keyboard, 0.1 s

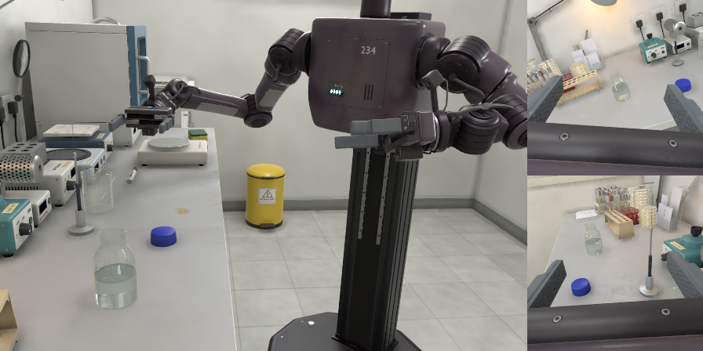R -295 237 1114, -7 7 -99, -100 1 7, 110. L 145 163 752, -100 7 -6, -3 40 92, 110. Camera 436, 1 30 95, 100 -3 0

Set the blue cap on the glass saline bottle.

R> f9 L> f9
